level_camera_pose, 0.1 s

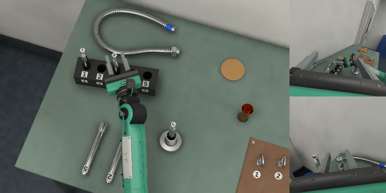R -110 1447 682, -29 2 96, 96 -1 29, 40. L -441 1191 603, 95 7 31, 31 3 -95, 110. Camera 1675, -1 94 35, 100 1 0
R473862420471502596596499529040 L390798401595507531531503405110

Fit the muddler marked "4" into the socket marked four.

R472862421
